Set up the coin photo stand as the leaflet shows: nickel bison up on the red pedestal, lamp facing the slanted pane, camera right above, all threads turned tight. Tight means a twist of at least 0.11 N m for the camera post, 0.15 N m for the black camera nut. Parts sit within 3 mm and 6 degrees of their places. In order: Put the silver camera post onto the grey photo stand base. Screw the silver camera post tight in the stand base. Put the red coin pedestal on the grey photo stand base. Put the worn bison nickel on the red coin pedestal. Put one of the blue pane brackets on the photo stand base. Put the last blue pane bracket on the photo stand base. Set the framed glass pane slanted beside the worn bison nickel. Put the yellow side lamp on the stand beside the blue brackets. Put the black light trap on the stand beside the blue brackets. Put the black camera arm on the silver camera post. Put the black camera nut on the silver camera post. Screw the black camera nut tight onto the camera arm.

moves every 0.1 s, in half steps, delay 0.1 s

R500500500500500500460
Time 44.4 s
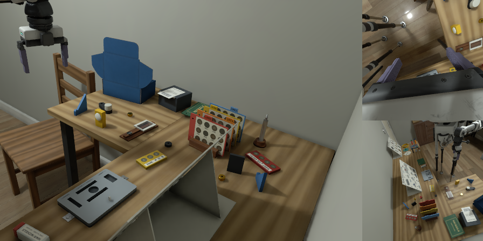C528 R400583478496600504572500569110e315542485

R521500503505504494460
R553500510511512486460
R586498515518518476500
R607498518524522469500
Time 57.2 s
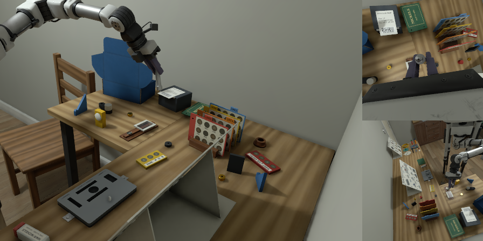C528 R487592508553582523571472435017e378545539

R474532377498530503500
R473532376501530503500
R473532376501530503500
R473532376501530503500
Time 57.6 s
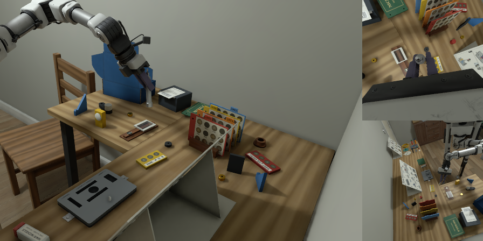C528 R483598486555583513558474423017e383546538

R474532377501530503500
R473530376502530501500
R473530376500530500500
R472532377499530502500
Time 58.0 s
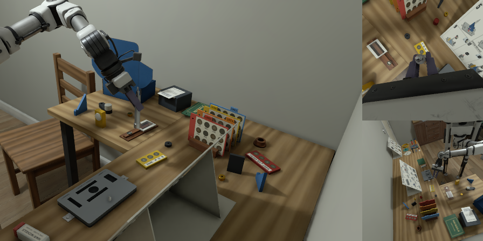C528 R477605460555583502540475412017e395547533

R472532377502528501500
R472532377506526499500
R474532381515520498500
R475534387525512497500e606514387
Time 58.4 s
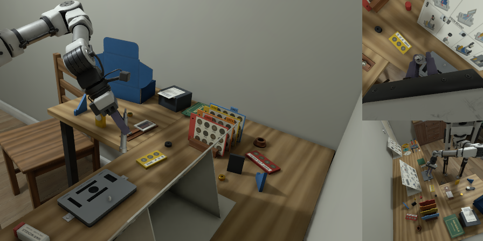C528 R472612434554584492521477405017e410549522

R476536392531508496500
R477540402529506495500
R483546430522506495500
R489552457510506499500
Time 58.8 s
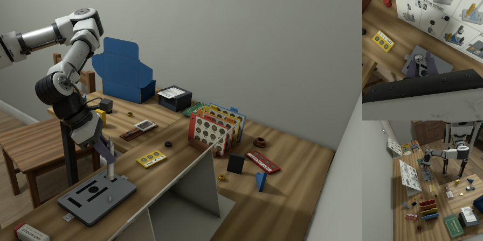C528 R467621409557582506513499401017e433550490

R496536483502504501500
hold
R498500499
hold
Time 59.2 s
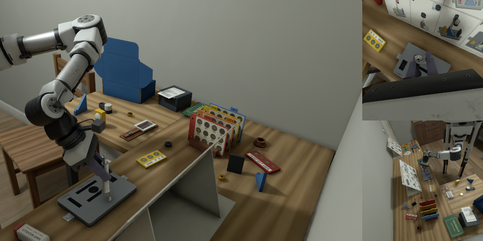C528 R466627406557582507511501401017e434553488

hold
R509504501
R517506499
R513506499
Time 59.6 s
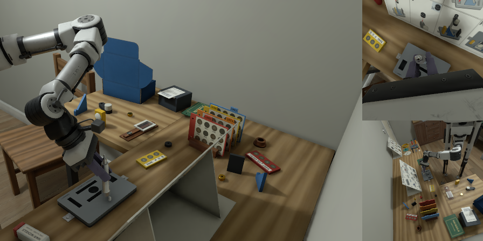C528 R467628405557582507511501401017e435553488

hold
hold
hold
R504502500
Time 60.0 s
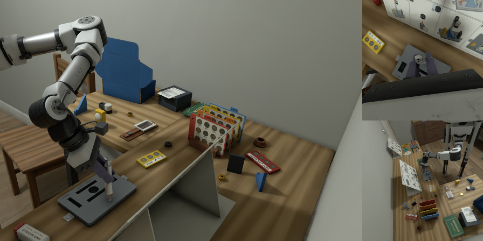C528 R468628405557582507511501401017e435554487

R506506499
R504508500
R500508500
R496508500
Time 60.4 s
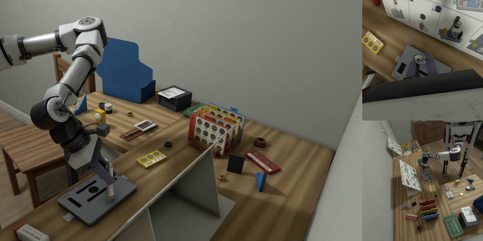C528 R469629405557582507511501401017e435554487

R493508500
R496512500499500502500
R500516500
R503508499
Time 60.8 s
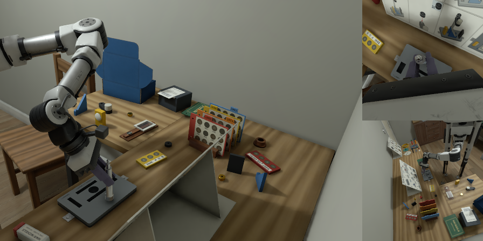C528 R468631405557582507511501401018e435555487

hold
hold
R500506500500500500521
hold
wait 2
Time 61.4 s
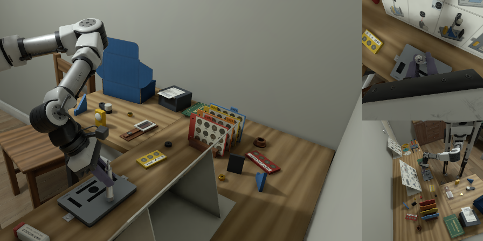C528 R468631405557582507511501401018e436556487

hold
hold
R500498500497500508500
R498498499495500526500
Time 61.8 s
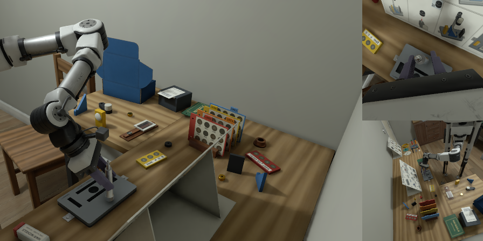C528 R468632405557582507511501401039e436556487

R497498501495500537500
R496498500497500541500
R496498500496500543500
R497498498495500542500
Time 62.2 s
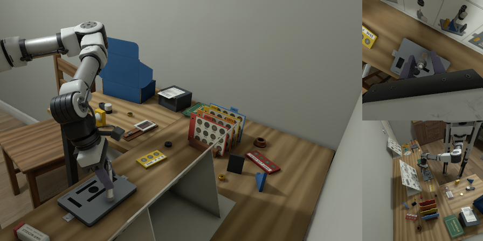C528 R467632405533594505511501401039e435558490

R497498501495500542500
R496498500496500540500
R497498498497500531500
R498500499499500516500
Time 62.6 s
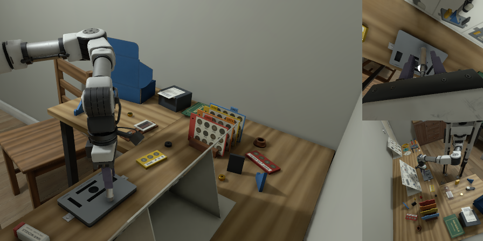C528 R467631405504600501511501401039e436563490

R499500502
hold
R500500500500500500500
R500500500
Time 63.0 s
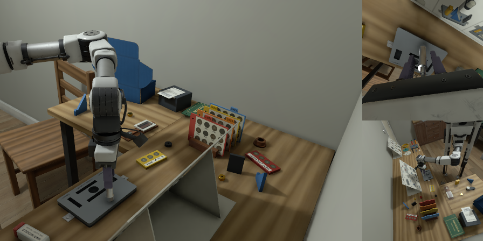C528 R466631405500600501511501401039e436564489

R497502501
R496502500500500500462
hold
R500500500
hold
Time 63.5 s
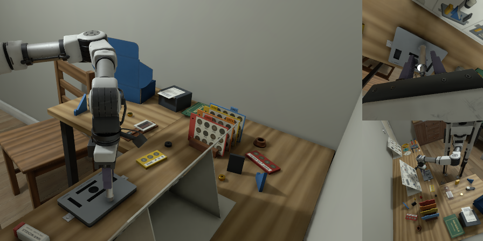C528 R466631405500600501511501401039e436565489

hold
hold
hold
hold
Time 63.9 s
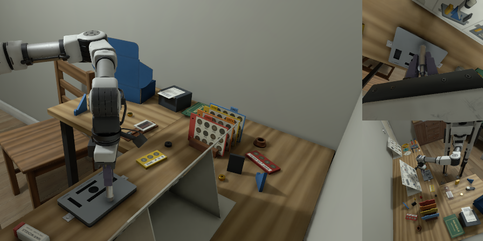C528 R466631405500600501511501401018e436565489

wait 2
R500502500500544500500
R500502500500590500500
R500502500500610500500
R500502500500612500500
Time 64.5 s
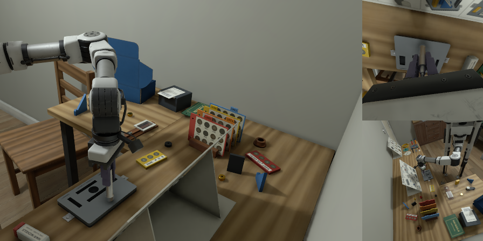C528 R466631405500600501471501404018e436565489

R500502500501612498500
R500502500501612498500
R500502500500612500500
R500502500500612500500
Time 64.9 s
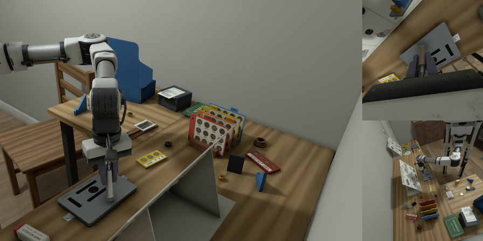C528 R466631405500600501411500455018e437567489

R500502500500612500500
R500502500500614500500
R500502500500614500500
R500502500500612500500
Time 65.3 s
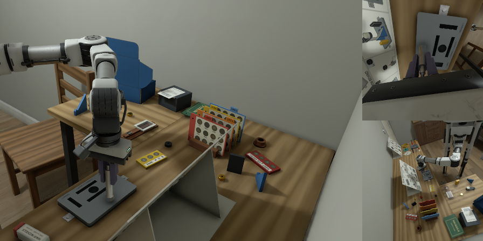C528 R466631405500600501410499544018e437569490

R501502498500612500500
R501502498500612500500
R501502498500612500500
R500502500500612500500e501512498
